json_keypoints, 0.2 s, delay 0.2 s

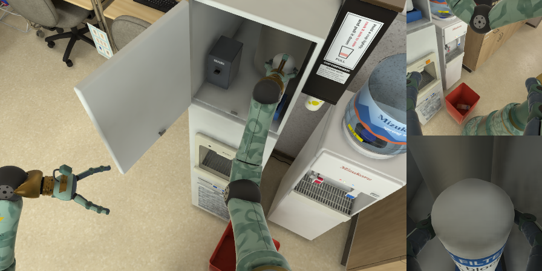R 546 -460 1395, 66 -66 -34, -71 -71 0, 55, tips 0 -34 96, 0 32 97. L 325 59 1421, -19 -90 -40, -98 16 11, 83, tips 0 50 96, 0 -49 97. Camera 61 -53 2021, 47 -17 -87, -31 -95 2
{"right": {"points": [466.5, -380.6, 1435.8, 572.5, -433.9, 1394.3, 519.9, -486.7, 1394.7], "thumb": [0.0, -33.7, 96.3], "index": [0.0, 31.8, 96.9]}, "left": {"points": [347.6, 167.1, 1468.1, 274.2, 67.4, 1426.5, 375.4, 51.1, 1414.9], "thumb": [0.0, 49.7, 96.4], "index": [0.0, -49.4, 96.7]}}

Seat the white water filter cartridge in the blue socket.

{"right": {"points": [466.5, -381.4, 1425.8, 567.4, -439.7, 1384.3, 525.0, -482.3, 1384.5], "thumb": [0.0, -6.7, 90.6], "index": [0.0, -5.5, 84.0]}, "left": {"points": [347.5, 167.0, 1468.1, 274.2, 67.2, 1426.4, 375.5, 51.0, 1415.0]}}
